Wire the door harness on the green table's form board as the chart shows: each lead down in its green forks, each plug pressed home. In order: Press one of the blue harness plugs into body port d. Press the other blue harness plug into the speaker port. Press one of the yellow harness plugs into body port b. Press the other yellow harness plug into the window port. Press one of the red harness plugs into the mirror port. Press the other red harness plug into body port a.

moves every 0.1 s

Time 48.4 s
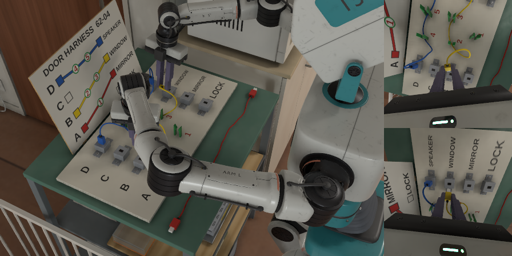C548 R472766531489599488586504449019e554696542 L457767473498599516600503491019e484693391

R499499488485499509500 L506498511517508497500
R500499492485499509500 L505499507517509497500
R501499496485498508500 L503499502516509497500
R503500503485497507500 L500500495516509495500
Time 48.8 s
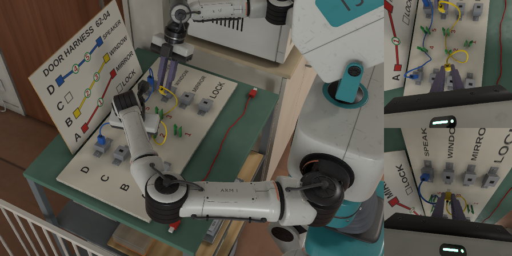C548 R471766527477591466586503450019e562702551 L459766476506592540598503478019e483700379

R504501511486498507500 L499501489515510494500
R506501517486498506500 L497502483514510494500
R507502520486497506500 L496502480513510494500
R507502519488497505500 L496502481512510494500
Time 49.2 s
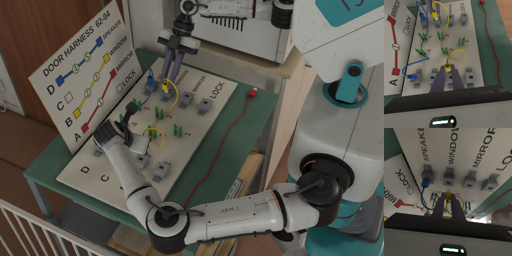C548 R474766534470579447588501453019e567709555 L458766469521580557593501465019e485709367

R506502515490498504500 L497501484510508495500
R504501511493498503500 L498501488507506496500
R503500507496499502500 L499501492505504498500
R501500503 L500500496502502499500
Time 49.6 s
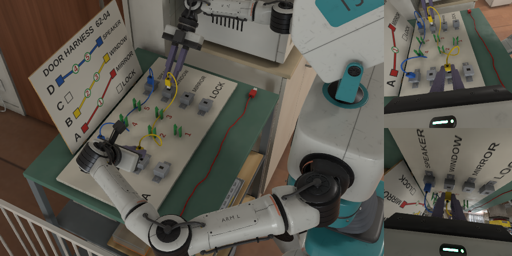C548 R476766539468571437589500455019e567713554 L457767464531571564590500456019e486714364

hold
hold
hold
L500501500
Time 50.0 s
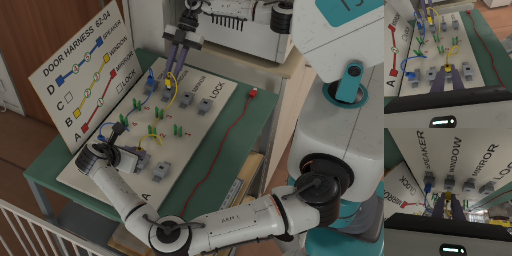C548 R476766539468571437589500455019e567713554 L457767463532571564589500455019e486714364

R499501499499499500500
L500501499
R499502499 L499502499
R499503499 L500503499
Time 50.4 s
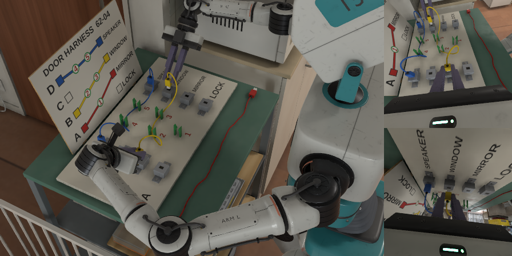C548 R475767539469570436590500456019e566714553 L457767463531571563589500455019e486715364

R499505500 L500504500
R500506500 L500505500
R500506500 L500506500
R500507500 L500508500
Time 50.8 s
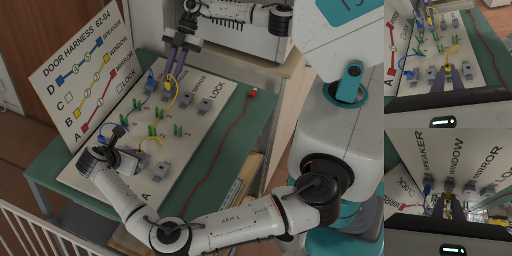C548 R475769539468570436590500456019e565715552 L457769463532570564589500455019e486715364

R500509500 L500510500499500500500
R500512500 L500512500
R500512500 L500512500
R500513500 L500513500
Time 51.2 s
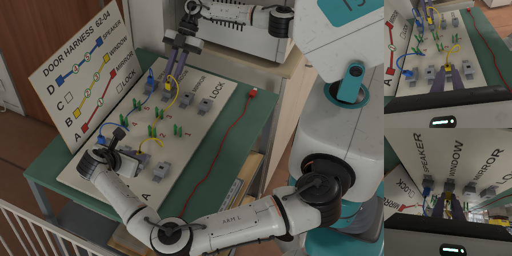C548 R475771539467569436590501456019e565716552 L457771463531570564589501455019e486716365

R499514500 L500514500
L500514500
R500510500
hold
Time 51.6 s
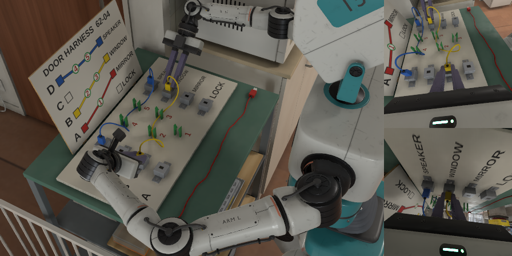C548 R475772539468569436590501456019e564716551 L457772463532570564589500455019e486717365

hold
R500507500 L500507500
R500504500 L500505500
R500502500 L500502500
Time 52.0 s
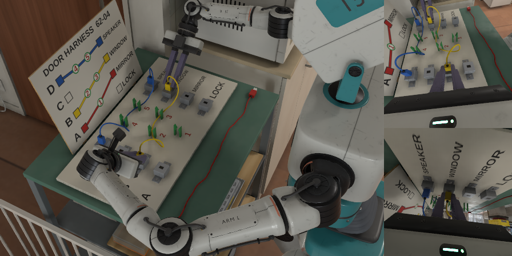C548 R475772539468570436590500456019e565716552 L457772463532570564589500455019e486717365

R500499500 L500499500
hold
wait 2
R500501500 L500501500
R500503500500500500513 L500503500500500500513
